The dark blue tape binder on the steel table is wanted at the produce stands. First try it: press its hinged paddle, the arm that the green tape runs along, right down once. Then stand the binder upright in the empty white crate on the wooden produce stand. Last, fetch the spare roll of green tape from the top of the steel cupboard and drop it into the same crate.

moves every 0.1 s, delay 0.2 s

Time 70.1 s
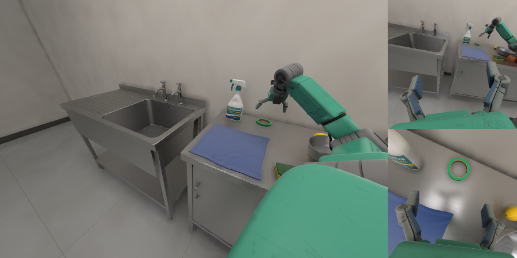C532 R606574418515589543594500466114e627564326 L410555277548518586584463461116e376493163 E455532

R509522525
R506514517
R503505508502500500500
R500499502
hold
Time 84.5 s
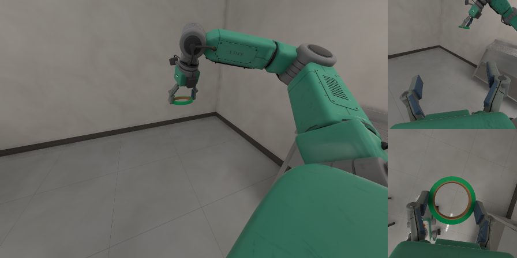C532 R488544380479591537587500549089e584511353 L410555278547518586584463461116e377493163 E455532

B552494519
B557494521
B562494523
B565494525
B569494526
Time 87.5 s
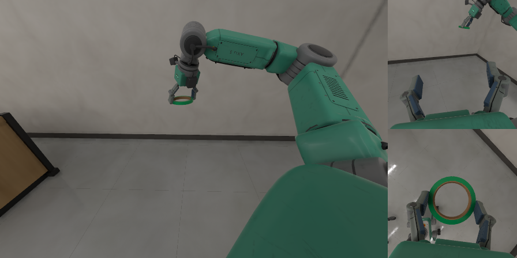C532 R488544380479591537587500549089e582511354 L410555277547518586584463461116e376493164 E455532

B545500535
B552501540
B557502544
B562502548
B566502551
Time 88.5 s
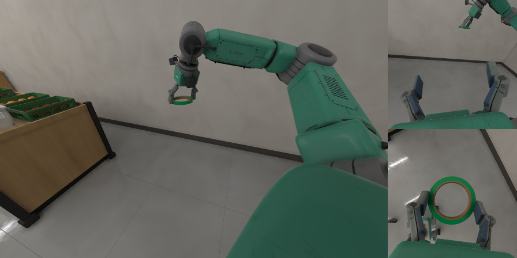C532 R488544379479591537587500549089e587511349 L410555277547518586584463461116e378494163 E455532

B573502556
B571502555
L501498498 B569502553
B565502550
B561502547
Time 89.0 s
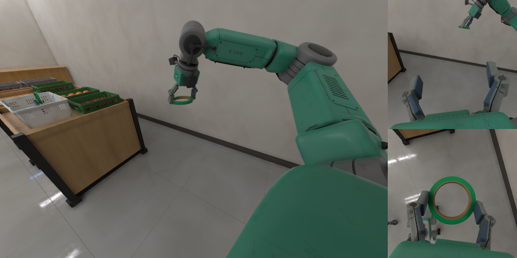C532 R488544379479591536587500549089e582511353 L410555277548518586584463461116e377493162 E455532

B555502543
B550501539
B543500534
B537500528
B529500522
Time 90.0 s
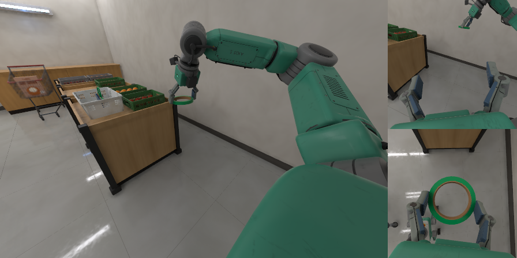C532 R489544379479591536587500549089e584511354 L410555277548518586584463461116e377493163 E455532

B516503506
B523505509
B530507512
B537508515
R499497497 B544509518
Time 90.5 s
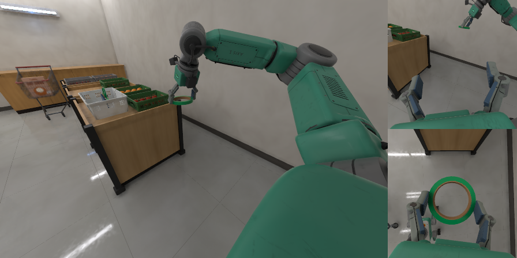C532 R488544379479591537587500549089e584511353 L410555277547518586584463461116e377493163 E455532

B549510520
B554512522
B559513524
B563514526
B566514528
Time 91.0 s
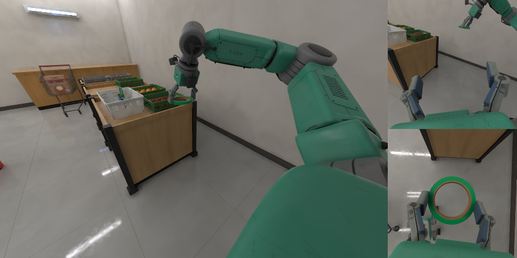C532 R488544379479591537587500549089e586511351 L410555277547518586584463461116e378493162 E455532

B569515529
B571516530
B572517530
B573517530
B574517530
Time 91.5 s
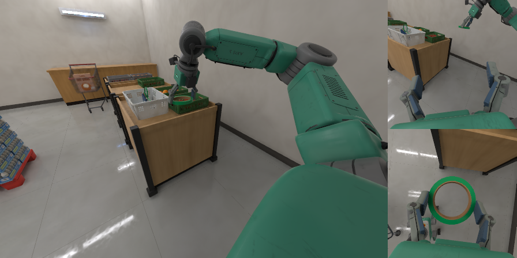C532 R488544379479591536587500549089e582511353 L410555277547518586584463461116e376493163 E455532

B572516530
B570516530
B568515529
B566514527
B562514525
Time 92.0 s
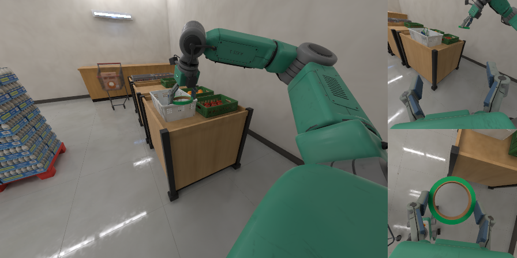C532 R488544379479591537587500549089e583511354 L410555277548518586584463461116e377493163 E455532

B558513524
B553512522
B548510520
B542509518
B535507515
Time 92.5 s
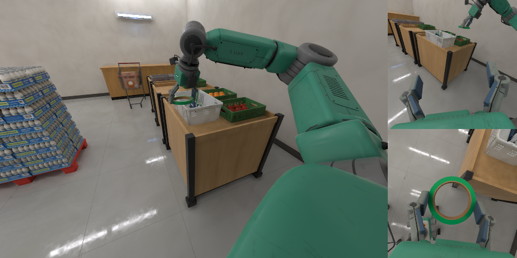C532 R489544379479591537587500549089e583511354 L410555277548517586584463461116e377493163 E455532

B529506512
B522505509
B515503506
B507502503
B504501500
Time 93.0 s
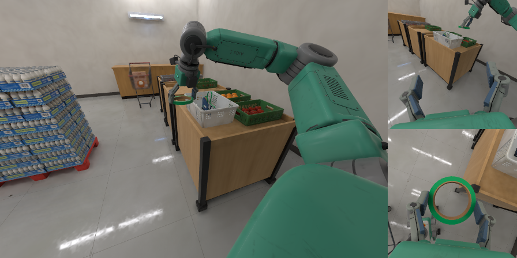C532 R489544379479591537587500549089e584511354 L410555277548517586584462461116e378493163 E455532

B507501497
B514501493
B522503490
B529504487
B536505484
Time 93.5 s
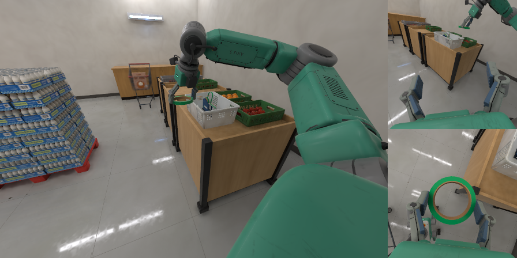C532 R488544380479591537587500549089e583511354 L410555278547517586584463461116e377493163 E455532

B543505480
B550506477
B555506475
B559506474
B564507472
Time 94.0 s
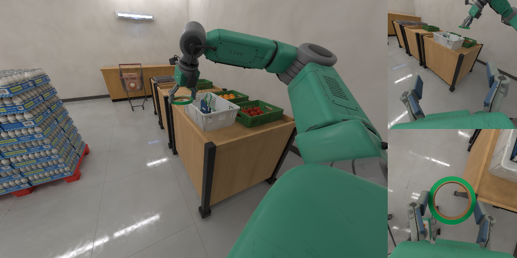C532 R488544380479591537587500549089e583511354 L410555278547517586584463461116e377493164 E455532

B567507470
B570508468
B573508467
B574508466
B574508466
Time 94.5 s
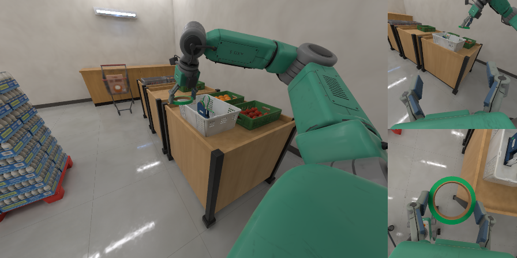C532 R488544380479591537587500549089e583511354 L410555278548517586584463461116e377493164 E455532

B574508467
B573508467
B571507468
B569507469
B566507471
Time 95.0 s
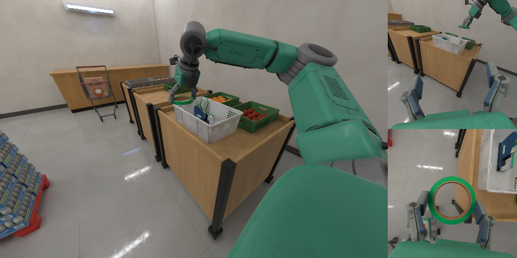C532 R489544379479591537587500549089e585511353 L410555277548517586584463461116e381493160 E455532

B561507472
B556507474
B551506477
B546505480
B539505482
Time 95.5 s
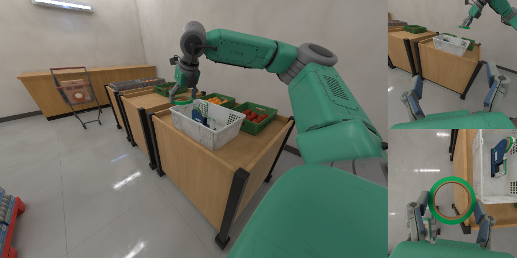C532 R489544379479591537587500549089e585511353 L410555277548517586584463461116e380493161 E455532

B532504485
B525503489
B518502492
B510502495
hold
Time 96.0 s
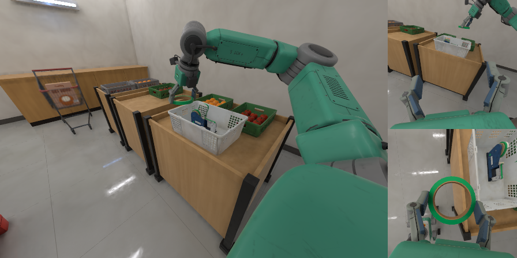C532 R489544379479591537587500549089e584511354 L410555277548517586584463461116e377493163 E455532

hold
hold
hold
hold
R506502506
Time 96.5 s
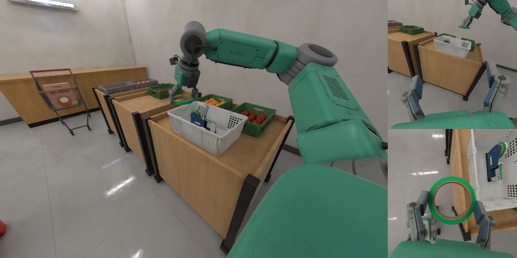C532 R489544379479591537587500549089e583511354 L410555277548517586584463461116e377493163 E455532

R514506514
R523511524499499500500
R528514530
R532516534
R532517535500500499500
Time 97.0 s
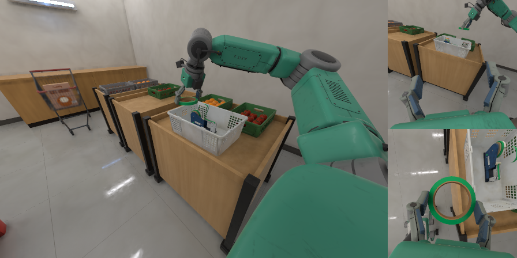C532 R497549389479591535586501550089e590517354 L410555277548517586584463461116e377493164 E455532

R533517536500499499500
R532517536499499499500
R532516536
R532517536
R532519535500500499500
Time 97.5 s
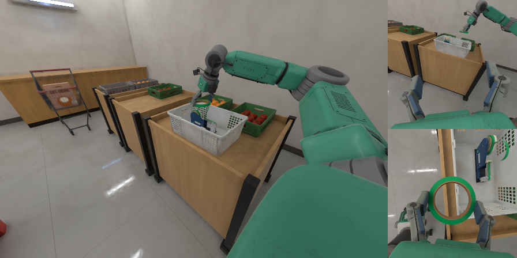C532 R512558406479592533586501551089e597525352 L410555277548518586584463461116e377493163 E455532

R530521533500499499500
R528527530
R525533527
R520538522500500500500
R516543516
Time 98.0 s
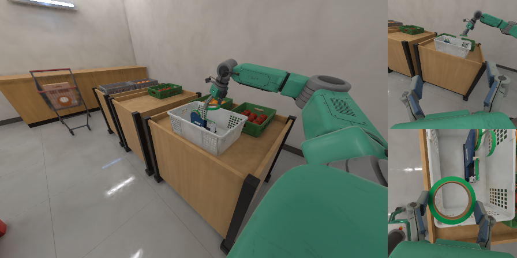C532 R528571425480592532585500552089e601531351 L410555277548518586584463461116e377493163 E455532

R510547510
R505550505
R502550501
R500550499
R499550497500499500500
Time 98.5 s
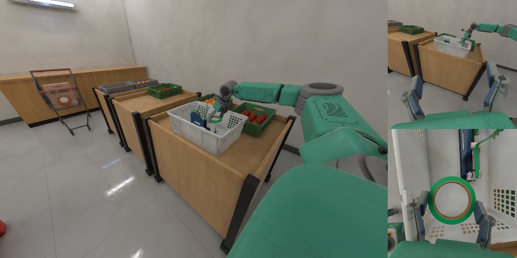C532 R534596432480593532585500552089e601536351 L410555277547518586584463461116e376493163 E455532

R498549497e488512508
R498544498e487510507
R500538498e486508508
R499531498e488506506
R500527497
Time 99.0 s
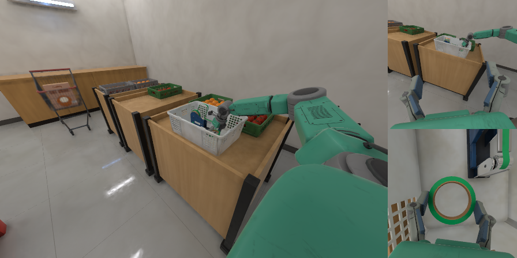C532 R534624432480593531585500553089e596541355 L410555277547518586584463461116e377493163 E455532

R500522498
R499516498501500500513
R499509498
hold
hold
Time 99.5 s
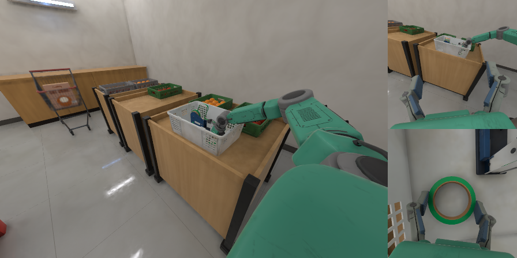C532 R534635432480593532585500553089e592543357 L410555277548518586584463461116e376493163 E455532

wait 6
R500497498
hold
hold
hold
R500488498
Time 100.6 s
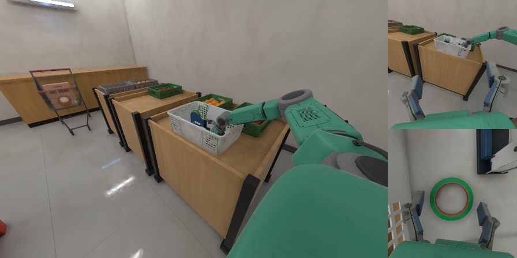C532 R534636432480593532585500553102e592544357 L410555277548518586584463461116e376493163 E455532

R500476498
R500463498
R501456499
R500451499
R500448499
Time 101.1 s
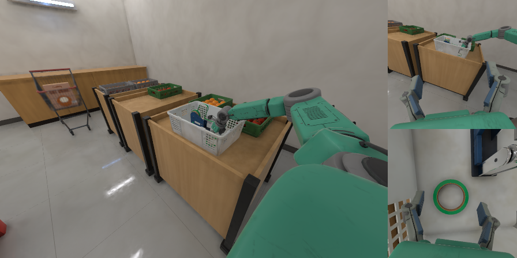C532 R534625432480592532585500553102e595542355 L410555277548517586584463461116e376493163 E455532

R500447498
R500446497
R500447495
R501448492
R501449486
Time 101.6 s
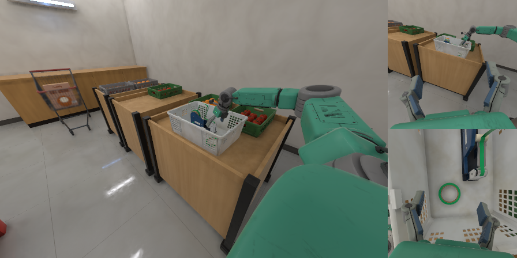C532 R534599431480592532585500553102e601537352 L410555277548517586584463461116e376493163 E455532

R503451481
R503453475
R503456471
R503461471
R503466474
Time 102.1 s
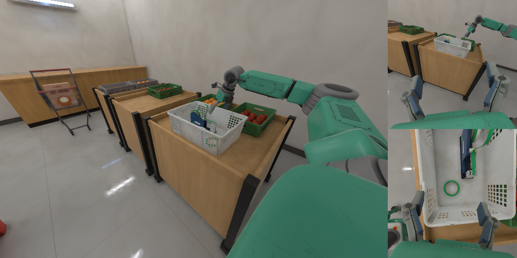C532 R535572421480592533585500553102e608536347 L410555277548517586584463461116e376493163 E455532

R502474479
R501482485
R501490492
hold
hold
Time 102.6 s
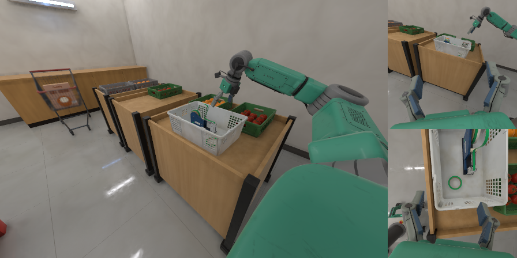C532 R536560412480592533585500553102e611537345 L410555277548517586584463461116e376493163 E455532

hold
hold
hold
hold
hold
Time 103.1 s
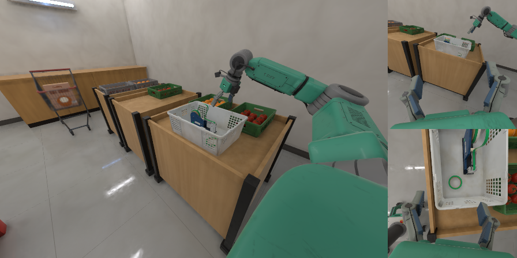C532 R537560412480593532585500553102e611537345 L410555277548518586584463461116e376493163 E455532

hold
hold
R500498498
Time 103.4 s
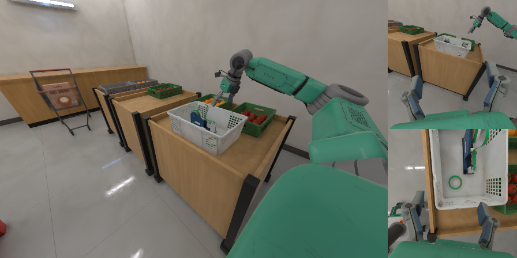C532 R537560412480593532585500553102e611537345 L410555277548518586584463461116e376493163 E455532

done
